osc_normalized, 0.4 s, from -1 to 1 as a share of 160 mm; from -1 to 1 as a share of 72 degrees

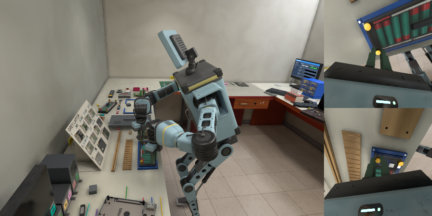R 423 95 846, -1 1 -100, -92 -40 0, 14. L 355 322 846, 0 0 -100, -54 -84 0, 14. Base. Camera 418 1198 1530, -10 -92 -39, -99 10 4

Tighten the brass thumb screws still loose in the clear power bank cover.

[-0.013, 0.010, 0.006, 0.004, 0.006, -0.003, 0.83, 0.000, 0.000, 0.000, 0.000, 0.000, 0.000, 0.83, 0.000, 0.000, 0.000]
